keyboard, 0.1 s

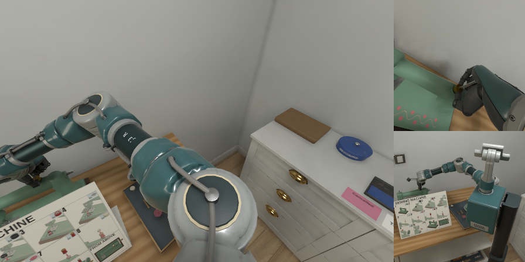R -583 550 328, 0 100 3, -53 -3 85, 8, tips 17 31 107, 19 62 109, 7 45 69, -10 42 62, -21 40 56. Base. Head -80 43. Camera 752, 0 68 73, 100 0 0

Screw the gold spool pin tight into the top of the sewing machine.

> z2 thumb 2 -2 0 index 0 3 0
